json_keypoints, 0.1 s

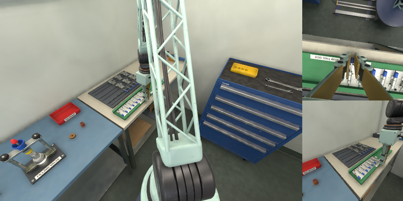R 483 -436 43, 0 0 -100, -1 100 0, 10. Camera 28 143 726, 42 -58 -70, -81 -58 0
{"arm": {"points": [483.4, -436.5, 163.3, 483.3, -451.5, 43.2, 482.9, -421.3, 43.3]}}

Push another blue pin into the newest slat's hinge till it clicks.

{"arm": {"points": [488.7, -436.1, 163.3, 489.0, -446.0, 43.3, 488.7, -426.0, 43.3]}}
